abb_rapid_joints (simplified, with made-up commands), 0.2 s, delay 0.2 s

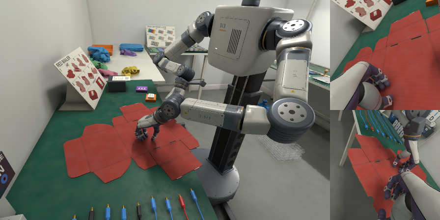R joints 33 37 -79 130 7 -73 55, 358 -19 35, 6 4 -100, 84 54 7, 14, tips 16 17 107, 21 49 97, 6 44 74, -10 40 66, -22 39 60. L joints 53 35 -76 94 60 -47 -1, 532 52 18, 0 0 -100, -54 84 0, 20, tips 15 -29 125, 21 -64 125, 4 -64 125, -12 -65 122, -28 -67 109. Torso joints 730. Base. Camera 773 556 496, -45 -73 -52, -87 49 6
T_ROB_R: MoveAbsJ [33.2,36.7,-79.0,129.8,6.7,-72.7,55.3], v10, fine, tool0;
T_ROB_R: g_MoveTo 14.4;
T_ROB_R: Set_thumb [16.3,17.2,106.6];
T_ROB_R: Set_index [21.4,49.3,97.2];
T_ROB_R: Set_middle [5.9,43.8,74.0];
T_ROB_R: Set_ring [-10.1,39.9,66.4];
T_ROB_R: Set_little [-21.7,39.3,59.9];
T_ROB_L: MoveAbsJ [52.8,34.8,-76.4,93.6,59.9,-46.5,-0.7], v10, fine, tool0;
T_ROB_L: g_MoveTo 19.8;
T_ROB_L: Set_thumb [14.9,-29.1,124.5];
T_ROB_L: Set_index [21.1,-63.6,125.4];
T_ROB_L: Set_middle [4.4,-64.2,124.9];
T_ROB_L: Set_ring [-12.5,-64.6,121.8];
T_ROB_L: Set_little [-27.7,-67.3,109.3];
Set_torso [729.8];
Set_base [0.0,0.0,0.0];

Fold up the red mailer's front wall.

T_ROB_R: MoveAbsJ [33.4,36.8,-78.8,129.4,7.4,-72.3,55.1], v10, fine, tool0;
T_ROB_R: g_MoveTo 8.3;
T_ROB_R: Set_thumb [16.0,16.5,107.1];
T_ROB_R: Set_index [20.2,36.0,87.9];
T_ROB_R: Set_middle [5.9,43.8,74.1];
T_ROB_R: Set_little [-21.5,39.4,60.0];
T_ROB_L: MoveAbsJ [51.7,34.2,-76.8,91.8,59.8,-44.9,-1.8], v40, fine, tool0;
T_ROB_L: g_MoveTo 4.6;
T_ROB_L: Set_thumb [14.9,-40.2,121.7];
T_ROB_L: Set_index [20.1,-63.6,125.4];
T_ROB_L: Set_middle [3.9,-64.7,125.4];
T_ROB_L: Set_ring [-12.5,-65.1,121.8];
T_ROB_L: Set_little [-27.7,-67.5,109.2];
Set_torso [728.9];
Set_base [0.1,0.1,0.0];
